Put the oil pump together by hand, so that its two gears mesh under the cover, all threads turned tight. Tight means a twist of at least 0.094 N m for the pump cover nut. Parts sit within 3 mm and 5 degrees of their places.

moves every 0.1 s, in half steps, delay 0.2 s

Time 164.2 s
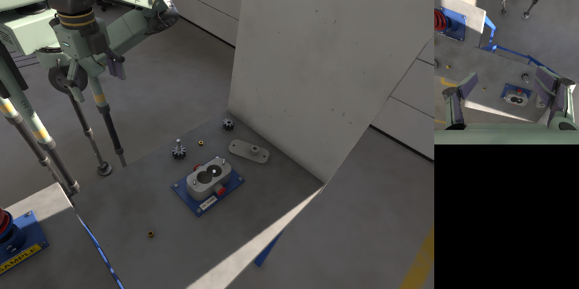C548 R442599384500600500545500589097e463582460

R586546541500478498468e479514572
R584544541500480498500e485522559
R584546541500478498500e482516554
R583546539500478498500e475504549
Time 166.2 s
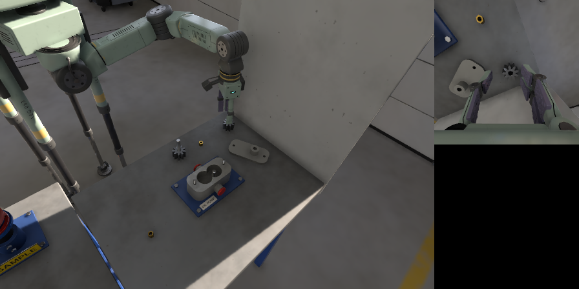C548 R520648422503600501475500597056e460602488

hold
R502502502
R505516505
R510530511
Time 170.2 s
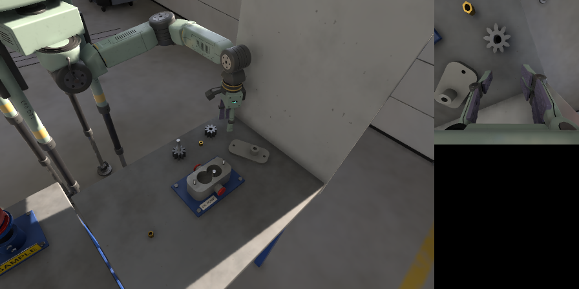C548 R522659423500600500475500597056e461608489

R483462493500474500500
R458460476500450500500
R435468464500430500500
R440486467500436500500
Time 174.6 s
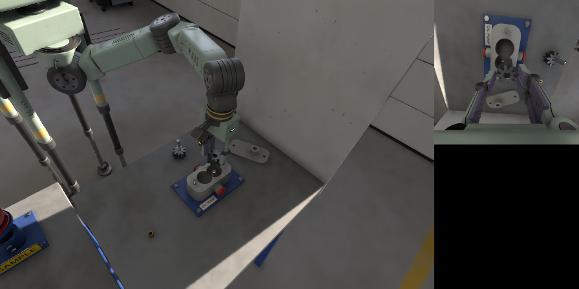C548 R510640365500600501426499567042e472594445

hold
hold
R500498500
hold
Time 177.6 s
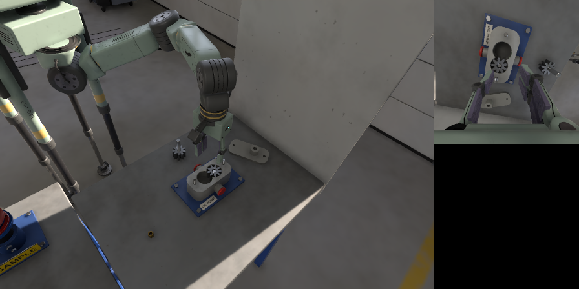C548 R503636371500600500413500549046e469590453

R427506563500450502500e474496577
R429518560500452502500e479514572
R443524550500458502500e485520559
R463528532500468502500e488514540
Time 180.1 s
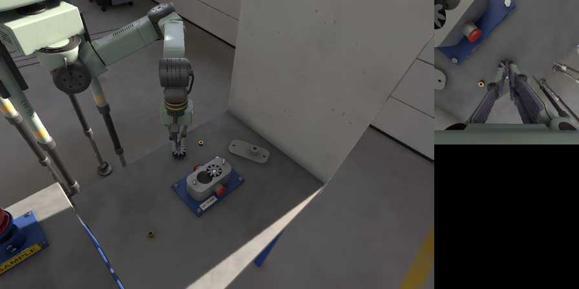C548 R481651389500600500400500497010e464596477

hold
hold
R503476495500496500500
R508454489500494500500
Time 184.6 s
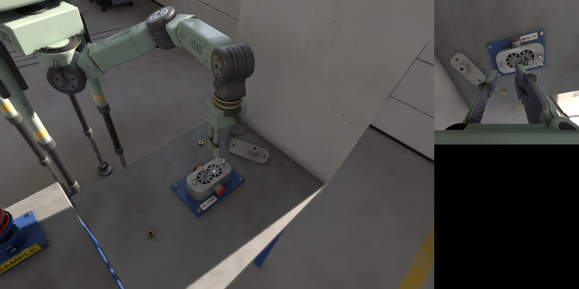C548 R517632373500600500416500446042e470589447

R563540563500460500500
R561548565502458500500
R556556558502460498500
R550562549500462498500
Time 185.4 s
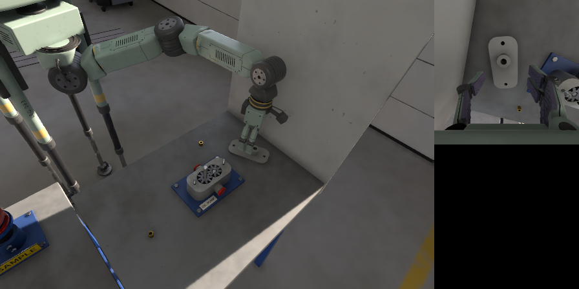C548 R540653395500600500459500409082e473600455

hold
hold
hold
R502516500
R502532500
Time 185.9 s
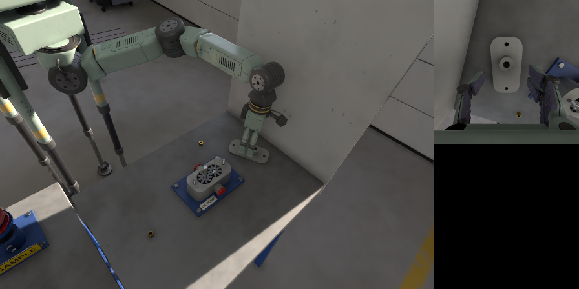C548 R540655395500600500461500408082e473600455

R500538500
R500530500
R500522500
R500516500
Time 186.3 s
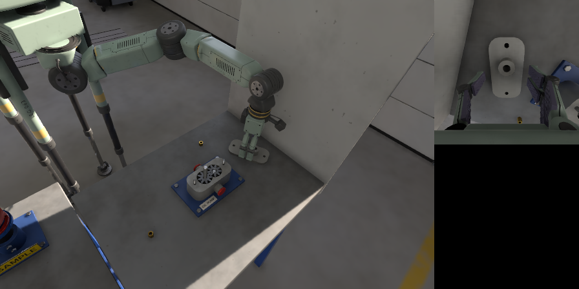C548 R540661395500600501461501408082e473603456

R500510500
hold
hold
R500498500500500500474
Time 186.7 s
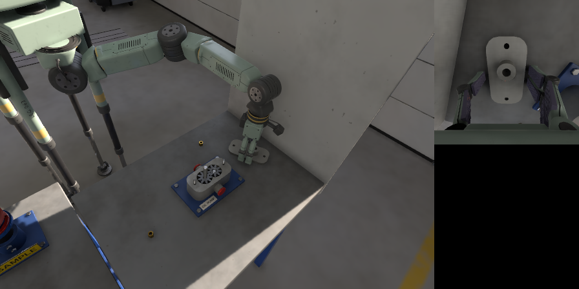C548 R540664395500600500461500408082e474604456

hold
hold
hold
hold
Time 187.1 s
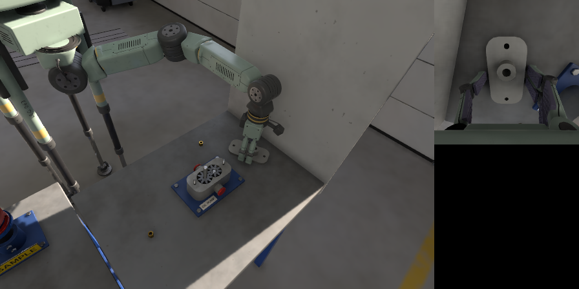C548 R540664395500600500461500408071e474604456

hold
hold
hold
hold
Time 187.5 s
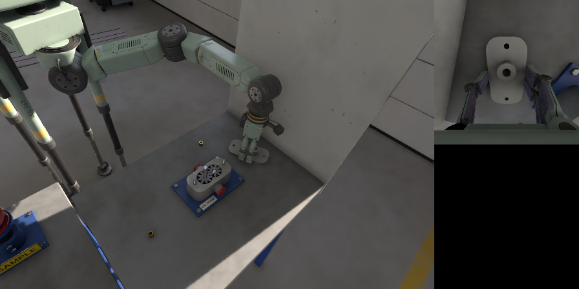C548 R540664395500600500461500408068e474604456

hold
R498480500500512500500
R495456497500528500500
R485432484498552500500
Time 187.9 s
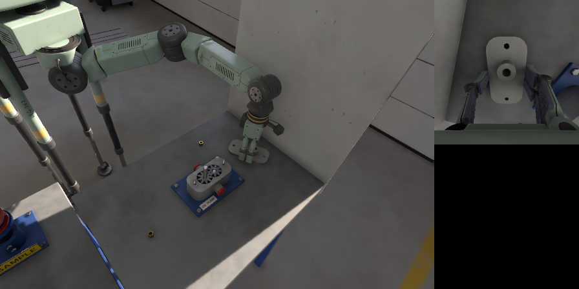C548 R540664395500600501460500409068e474604456

R473420470500576500500
R459420458500588500500
R449428449500592500500
R444440442500592500500
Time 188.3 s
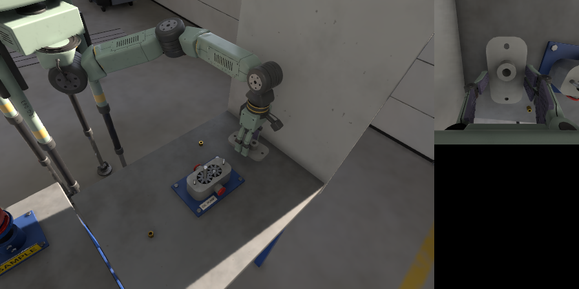C548 R536649391500600500423500436068e472597454

R439450439500592502500
R434458432500594502500
R432466430500594500500
R432480432500590500500
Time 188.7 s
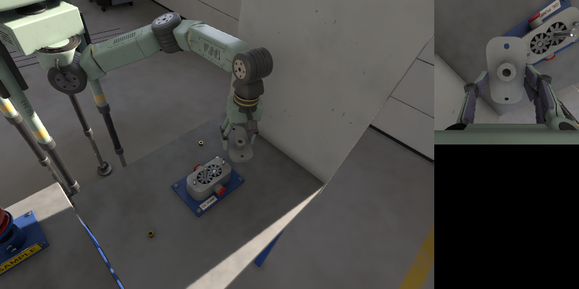C548 R523636378500600500400500502068e471593449

R437494437500584502500
R454510455500566502500
R471522472498548500500
R488516490498524500500
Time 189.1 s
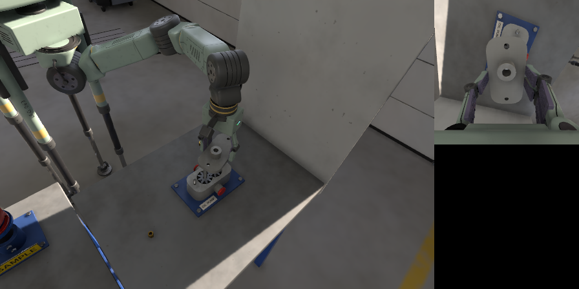C548 R509633364500600501422500563068e472594443

R498504498
hold
hold
R502502500
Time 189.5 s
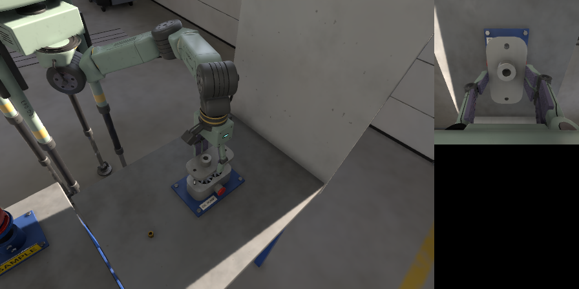C548 R506636361500600500433500574068e473596443

R502506500
R500508500
R500506500
R500508500
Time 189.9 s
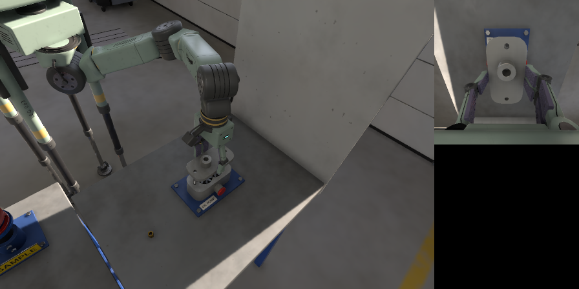C548 R506638361500600500433500574068e473596443

R500510500
R498514500
R498518500
R500518500
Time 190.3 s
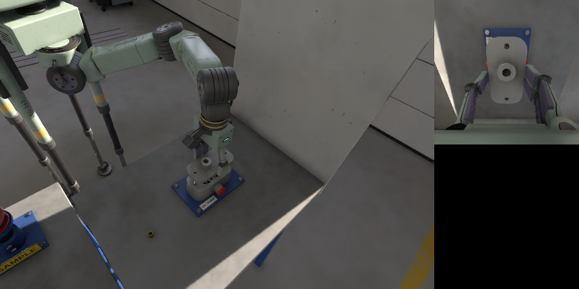C548 R506640361500600500433500574068e473598443

R500516500
R500512502
R500508502
R500510500
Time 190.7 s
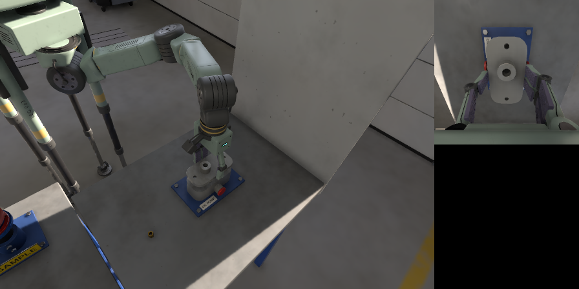C548 R506644361500600500433500574068e474599444

R500512500
R500516500
R500518500
R500516500
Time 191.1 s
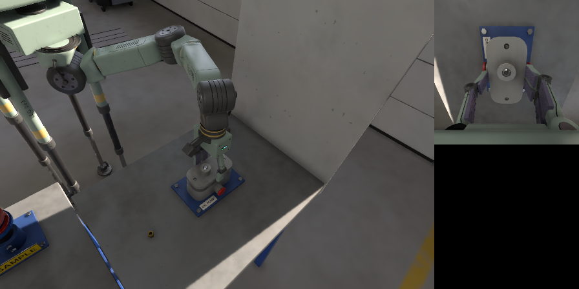C548 R506647361500600500433500574068e474601445

R500512500
hold
hold
R500502500500502500510
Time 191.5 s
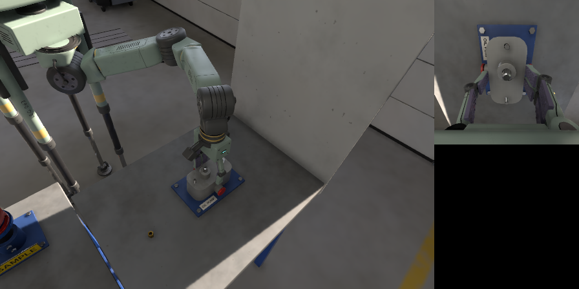C548 R506650361500600500433500574068e475602445

hold
hold
hold
R500496500
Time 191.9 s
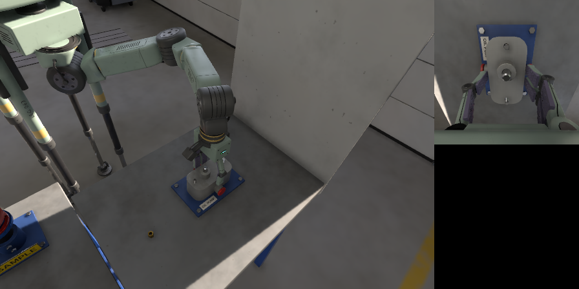C548 R506650361500600500433500575078e475602445

R500478500
R500454500
R498430498
R493420493502500500460
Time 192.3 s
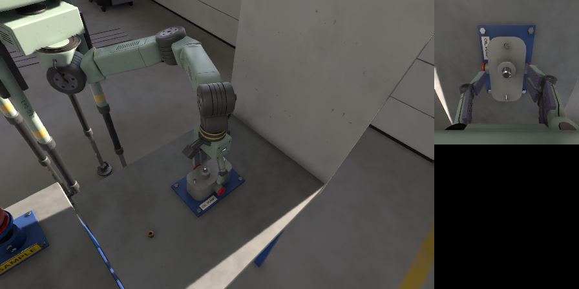C548 R506645361500600500433500575078e474600444

R475438470500502500460
R453468447500504500460
R440498431502504500460
R435518425500504500460
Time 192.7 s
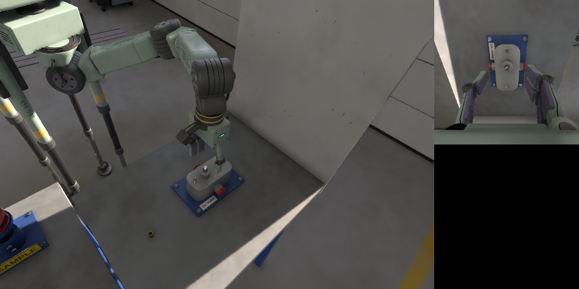C548 R501632355500600500434500576064e472593438

R433532424500504500500
R436540427500504500500
R435546425498504500500
R438548429498504500500
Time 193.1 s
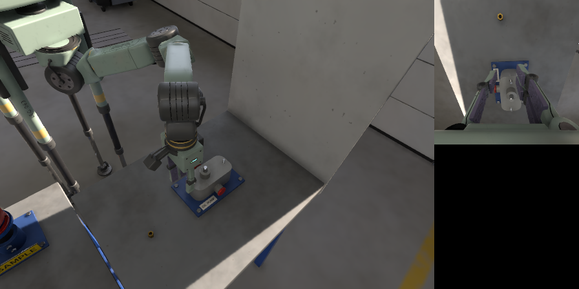C548 R486638339500600501437500577029e471595426

R441552435500506500500
R446554440
R460548456498502502500
R477538473498502500500
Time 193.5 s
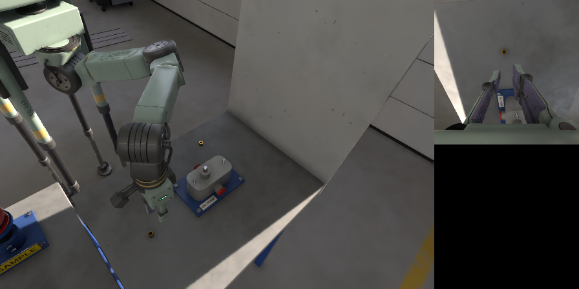C548 R473650324500600501439500580024e470600413

R490522489
hold
hold
hold
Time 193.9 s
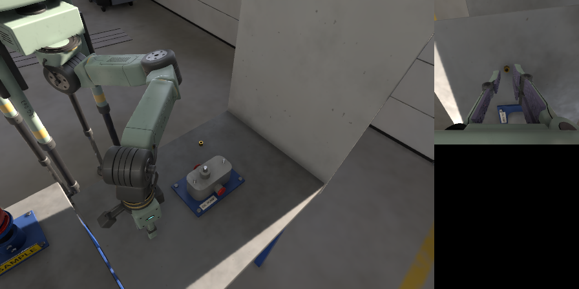C548 R470655320500600500440500580024e470602410

hold
R500514498
R500530498
R500534500
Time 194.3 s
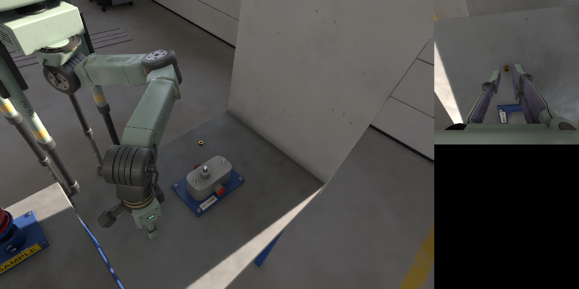C548 R470656320500600500440500580024e470603410

R502528502
R500520500
R500514500
R500508500
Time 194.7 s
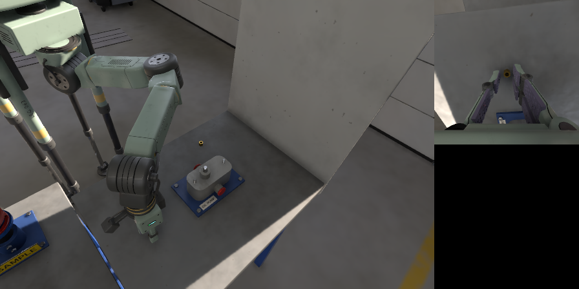C548 R470662320500600500440500580024e471606411

hold
hold
R500500500500500500476
hold
hold
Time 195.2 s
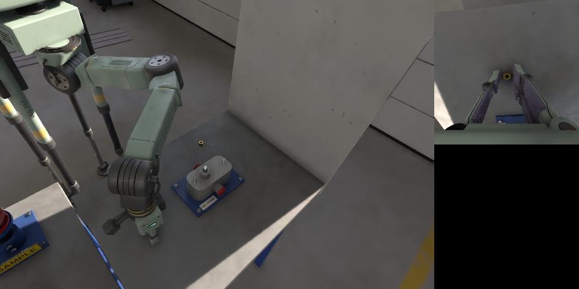C548 R470663320500600500440500580024e471606411

hold
hold
hold
hold
